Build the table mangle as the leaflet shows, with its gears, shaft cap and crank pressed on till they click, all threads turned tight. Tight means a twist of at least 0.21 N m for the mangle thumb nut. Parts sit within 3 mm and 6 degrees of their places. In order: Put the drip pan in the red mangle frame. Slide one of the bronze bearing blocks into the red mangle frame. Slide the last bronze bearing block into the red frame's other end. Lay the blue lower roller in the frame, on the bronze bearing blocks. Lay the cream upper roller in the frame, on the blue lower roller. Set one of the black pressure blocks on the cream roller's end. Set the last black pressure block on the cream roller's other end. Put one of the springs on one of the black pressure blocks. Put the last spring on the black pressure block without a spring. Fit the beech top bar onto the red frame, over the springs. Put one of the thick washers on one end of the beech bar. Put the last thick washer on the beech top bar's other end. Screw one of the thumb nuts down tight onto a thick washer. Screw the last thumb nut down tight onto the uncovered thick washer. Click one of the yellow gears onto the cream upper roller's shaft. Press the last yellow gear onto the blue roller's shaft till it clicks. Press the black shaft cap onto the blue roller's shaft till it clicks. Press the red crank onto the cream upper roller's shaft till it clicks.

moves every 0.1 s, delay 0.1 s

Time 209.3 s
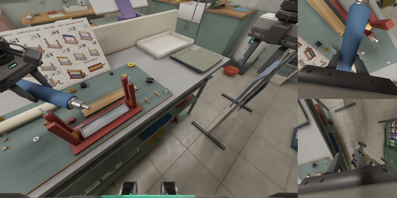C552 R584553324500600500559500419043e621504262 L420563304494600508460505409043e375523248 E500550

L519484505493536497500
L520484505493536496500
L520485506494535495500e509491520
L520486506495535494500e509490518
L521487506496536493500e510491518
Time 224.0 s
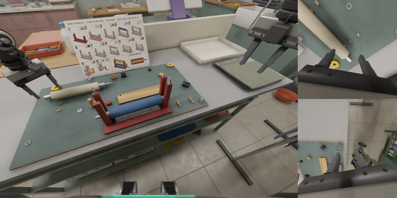C552 R584552324500600500559500419043e621504262 L389589330500600500458500409073e379532259 E500550

L502500509500462500500
L501500510500463500500
L502500510500465500500
L501500509500469500500
L501500506500482500500
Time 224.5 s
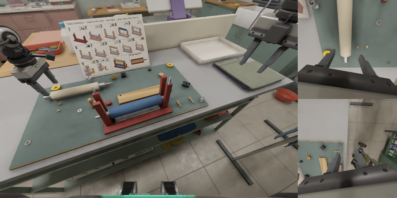C552 R584552324500600500559500419043e621504262 L390589335500600500519500402073e380532263 E500550

hold
hold
hold
hold
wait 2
L511502504500499501488
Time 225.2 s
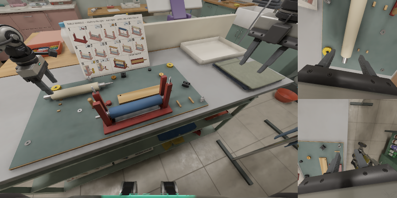C552 R584552324500600500559500419043e621504262 L390589336501600500534500406073e381532265 E500550

L524504508
L531506511e509499515
L531507511e510500515
L528509510e510501515
L524513508
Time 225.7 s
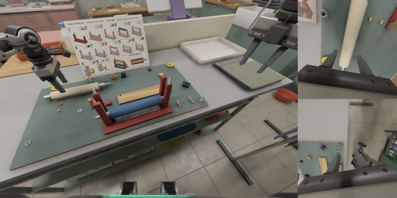C552 R584553324500600500559500419043e621504262 L402592340500600500535500406061e385533271 E500550

L515518505
L506521502
L500521500
L500517500
L500510500
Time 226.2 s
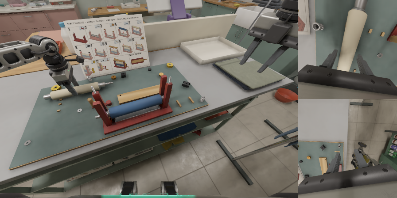C552 R584552324500600500559500419043e621504262 L409601343500600500535500406061e388535275 E500550

L500503500
hold
L500500500500500500460
L500500500500500500460
L500500500500500500460
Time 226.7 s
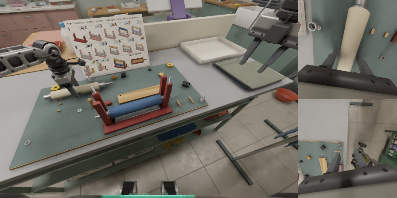C552 R584552324500600500559500419043e621504262 L409603343500600500535500406061e388536275 E500550

L500500499500500500490
L500500499500500500490
L500500500500500500490
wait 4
L500488499
L502476499
L510463500
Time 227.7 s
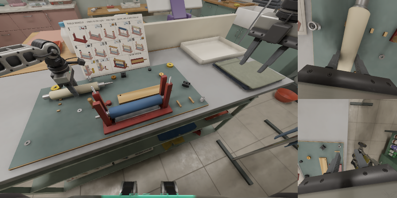C552 R584552324500600500559500419043e621504262 L409601342499600499535500406043e388536274 E500550

L521455498
L534456496
L544460495500502500500
L547464494500508500500
L544467494500516499500
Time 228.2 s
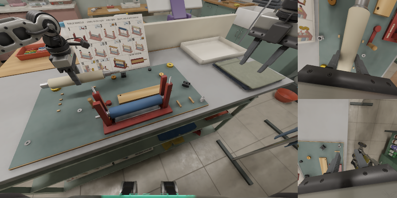C552 R584552324500600500559500419043e621504262 L427579340499600500530500405043e391528278 E500550

L538471494500526499500
L532475495500534500500
L527478496500536500500e512488510
L525480497500536500500
L524481497500536500500
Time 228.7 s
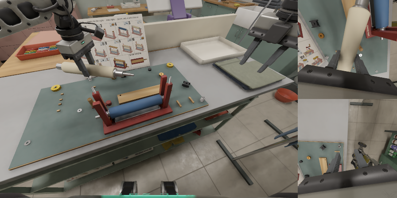C552 R584552324500600500559500419043e621504262 L443568338499600500477500403043e396524284 E500550

L524481496500536499500
L522482496500536499500
L521482497500537500500
L521483497500537500500
L522483496500536500500
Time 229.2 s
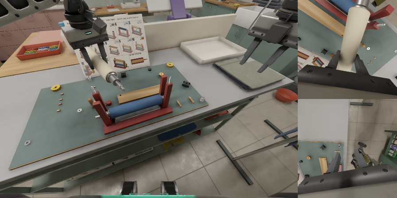C552 R584552324500600500559500419043e621504262 L456558337500600500415500447043e404520290 E500550

L522485496500536500500e514488507
L523486496500536500500e513484505
L523487495500536500500e515486506
L524489495500536500500e516493507
L525491494500536500500e517497508
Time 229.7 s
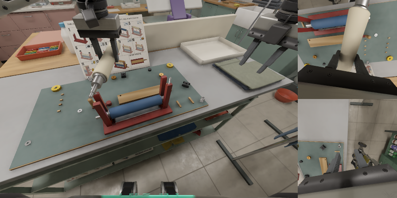C552 R584553324500600500559500419043e621504262 L467553335499600500400499506043e410515293 E500550

L526493493500537499500e516492506
L528495493500537499500e516488504
L529497492500536500500e519493506
L530501491500536500500e520501508
L531505490500535500500e521503508
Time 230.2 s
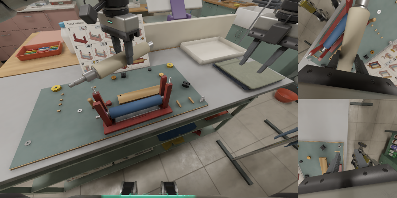C552 R584553324500600500559500419043e621504262 L483552331500600500428500569043e420512296 E500550

L528507490500530500500e519504507
L524506491500524500500e516503505
L514503495500513499500e510501503
L504500498500504500500
hold
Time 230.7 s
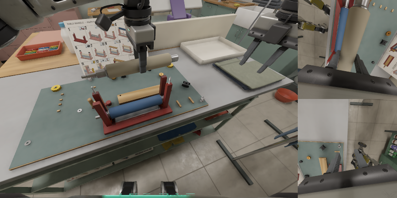C552 R584553324500600500559500419043e621504262 L494556328500600500463500593043e429514300 E500550

hold
L500497500
hold
hold
L500497500500501500500
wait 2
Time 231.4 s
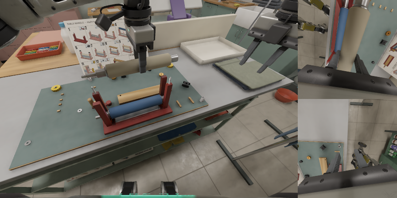C552 R584553324500600500559500419043e621504262 L494556328500600500464500593043e429514300 E500550

L496499489
L492500479
L490500475
L490501475
L492505478
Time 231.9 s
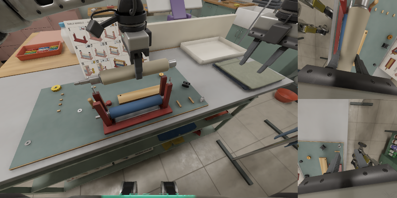C552 R584552324500600500559500419043e621504262 L491557319500600500464500593043e424514299 E500550

L494509483500500500500
L496512491
L498514497
L500513499
L500510500
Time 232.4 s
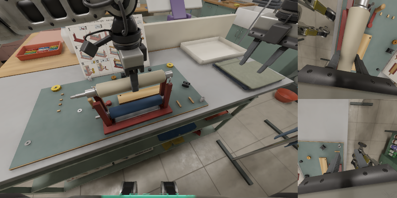C552 R584553324500600500559500419043e621504262 L489564313500600500464500593043e419518297 E500550

L500507500
L500505500
L500504500
L500504499
hold
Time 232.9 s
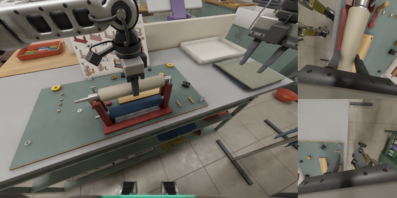C552 R584553324500600500559500419043e621504262 L489569314500600500464500593043e418520298 E500550

hold
hold
L501509500
L501522500
L500528500
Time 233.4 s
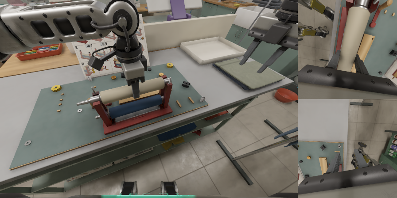C552 R584553324500600500559500419043e621504262 L489573314500600500464500593043e418522298 E500550

L500525500
L500518499
L500510499
L500503500
hold
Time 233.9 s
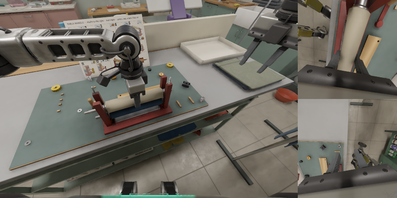C552 R584553324500600500559500419043e621504262 L489584314500600500464500593043e418528298 E500550

hold
R495510507500506500516 L500501499500500500514
R488520516500512500500 L500499499
R483529524500520500500 L499489500
R479534528500527500500e484506530 L498477501500501500500
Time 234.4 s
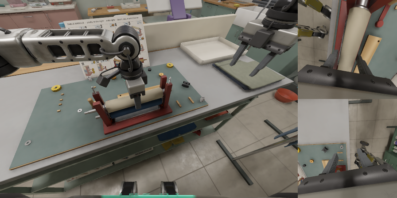C552 R580558329500600500548500412059e619504266 L489584314500600500464500593057e418529298 E500550

R478536528500531500500 L491468501500503500500
R478536528500532500500 L482463502500505500500
R479536528501533500500 L468462504499511501500
R479536528501533500500 L457463506499517501500
R479535528501531500500 L452464507500521500500
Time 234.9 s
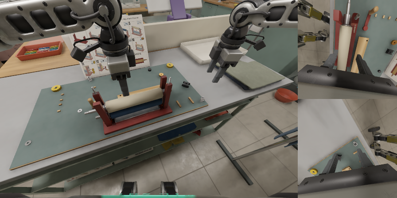C552 R569578344500600499491499400059e607508283 L478566315500600500476500597057e412521295 E500550

R479534528501527500500 L450467506500524500500e468489475
R482528523501520501500 L447473507500525501500e468487471
R487520516501514501500 L444479508500526501500e470491470
R494510509501507500500 L442486507500526500500e472501471
L441494507500525500500e474508472
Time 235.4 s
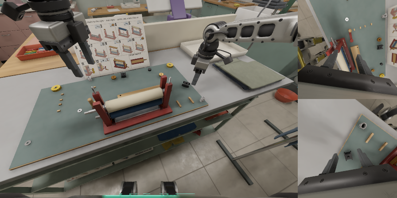C552 R559593355500600500454500411059e594515295 L450550318500600501522499598057e394516280 E500550

R500500501500500500500 L441502508500523501500e478510474
R500500500 L445507508500520501500
L455508506500515501500
L468506504500509501500
L484502502500504501500
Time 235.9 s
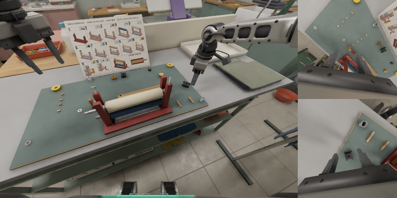C552 R559593356500600500454500411059e593516296 L421552322501600500554499584057e383521266 E500550

L495500501
hold
L500500500500500500500
hold
R499500501500500500488
R491505505
R483510509
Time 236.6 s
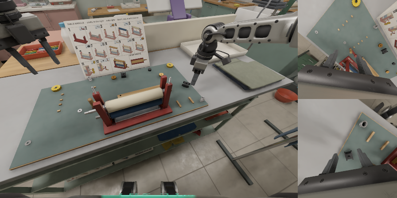C552 R559593356500600500454500411054e593516296 L419553322500600500556500583057e382521264 E500550

R483516509
R488519507
R495519504
R499516501
R500509500
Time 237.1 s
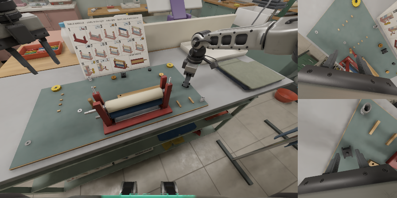C552 R553601359500600499454500411047e585522300 L419553322500600500556500583057e382521264 E500550

hold
R500500500
R500500500501500500460
R500500500500500500460
R501500500500500500460
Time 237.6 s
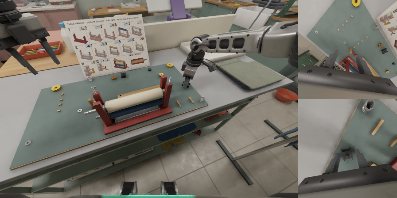C552 R553604359500600500454500411028e585523300 L419553322500600500556500583057e382521265 E500550

R500500500500500500490
R500500500500500500490
R500500500500500500490
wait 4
R500489500
R499477500e501486498
R496468497500502500500e501479496 L500500500
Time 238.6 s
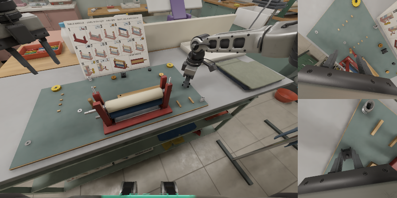C552 R553602359500600500454500411028e586522300 L419553322500600500556500583057e382521264 E500550

R491463493500504500500
R483459487500510500500
R475457481499516500500
R470457477499521500500
R468460476499523500500
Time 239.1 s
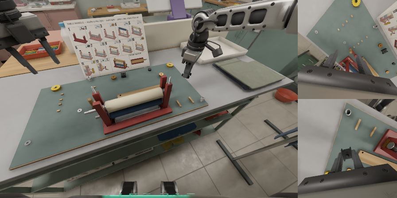C552 R546581354500600500441500419028e586509297 L419552322500600500556500583057e382521265 E500550

R465466473500524500500
R461472471500524500500e485472493
R459479469499522500500e481475494
R460486470499519500500
R468493476500514500500
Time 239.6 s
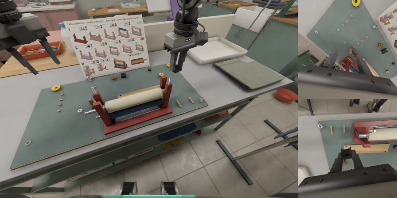C551 R526564339500600500413500451028e580494293 L419553322500600500556500583057e382521265 E500550

R477496483500509501500
R488498490
hold
hold
hold
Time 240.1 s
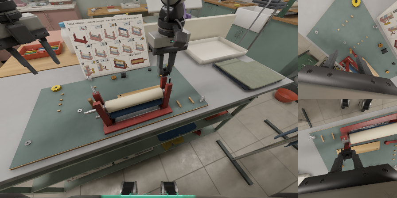C552 R516562330500600500407500464028e574490292 L419553322500600500556500583057e382521265 E500550

hold
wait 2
R503501491
R506502483500500499500
R506504485
R503507492
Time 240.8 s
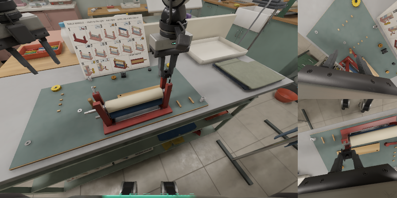C552 R517563327500600500407500464028e577489291 L419553322500600500556500583057e382521265 E500550

R501508497
R500508499
R500507500
R500506500
R500504500
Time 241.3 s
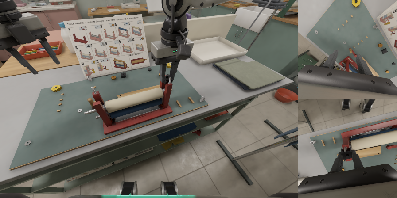C552 R518566325501600500407500464028e577490291 L419553322500600500556500583057e382521265 E500550

hold
hold
hold
R500508500
R500516500
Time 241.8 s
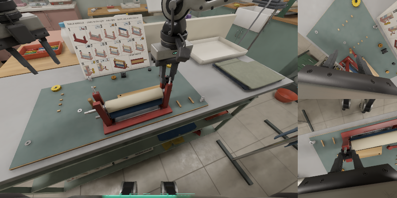C552 R518568325500600500407500464028e577490291 L419553322500600500556500583057e382521265 E500550

R500518500
R500515500
R500511500
R500507500
R500504500
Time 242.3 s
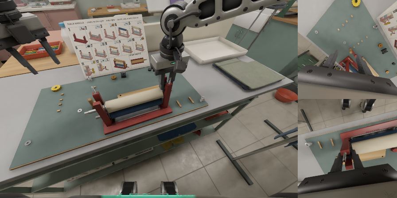C552 R518576325500600500407500464028e577494293 L419553322500600500556500583057e382521265 E500550

hold
hold
R500501500500500500515 L510509511501489500503
R500499500 L521518522502477500500
R500489500e500492495 L526523528503469500500
R500475500500498500500 L526523529505464500500
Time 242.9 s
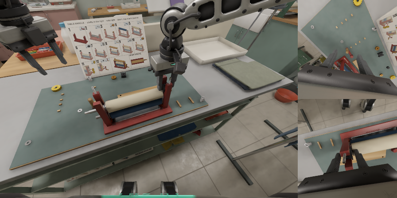C552 R518576325500600500407500464043e577493293 L424558328500600502536498593060e386522271 E500550

R500461500500490500500 L525521527505462499500
R502452500500480500500 L524520526505461498500e517501521
R513452500500472500500 L523520525505461498500
R525459499499468500500 L522519523506462498500
R537474499499466500500 L522519523506462497500
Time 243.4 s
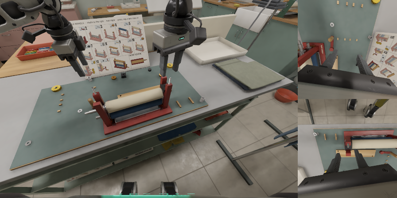C552 R520556325500600501419501441043e581488288 L436568341498600509473491596060e393524281 E500550

R544488500500465500500 L522518524506462496500
R547498499500464500500 L522518523506462495500
R547502499499464500500e534515484 L522518523506462495500
R546504499499465499500 L522519524506462494500
R547504499500465499500 L523520525506462493500
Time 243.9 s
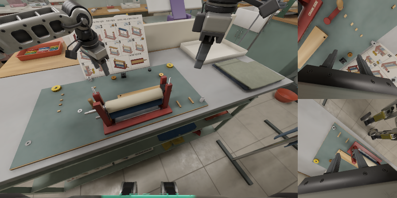C552 R543549325500600500472500404043e600494281 L448578354496598517416487553060e403528290 E500550

R548505499500465500500 L525521527506462493500
R550505499500465500500 L526522528506463493500
R552505499500466500500 L525521526506469494500
R551505499500469500500e522516477 L521518522504477495500
R543504499500476499500 L512510513503487497500
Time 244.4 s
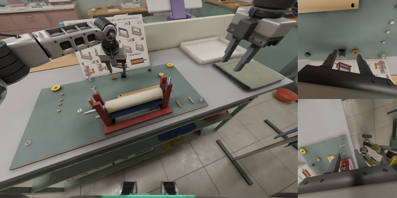C552 R570551324500600500536500407043e617505270 L461590369494597523401497488060e420534299 E500550

R531503499500484499500
R516502499
R505500500
hold
R499500500500499500500
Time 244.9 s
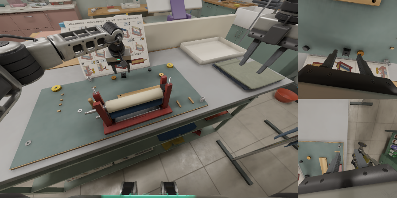C552 R584553324500600500558500419043e622509264 L464592372494597525403500476060e424536301 E500550

hold
R500500500500500500500
hold
hold
L498505511500500500487
L496511520
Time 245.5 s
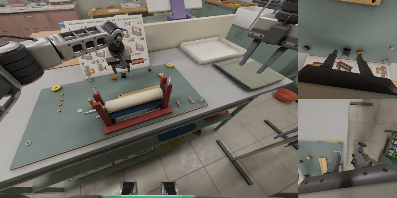C551 R584553324500600500559500419043e622509264 L463593374494597525403500476060e426536301 E500550

L497517519
L498520513500500499500
L499519507
L499516503
L500510501
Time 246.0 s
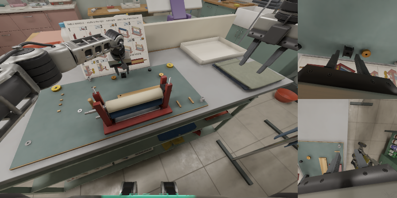C552 R584553324500600500559500419043e622509264 L462602380495597525403501476047e432540302 E500550

hold
hold
hold
L500500500500500500460
L500500500500500500460
L500500500500500500462
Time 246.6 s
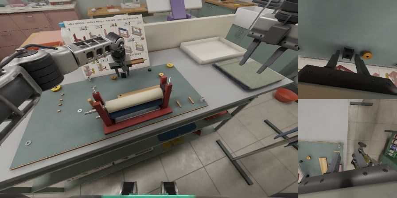C552 R584553324500600500559500419043e622509264 L462603380494597525403500476028e433542302 E500550

hold
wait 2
L500488499
L501476498500501500500
L505467491498506502500
L509465481497513503500
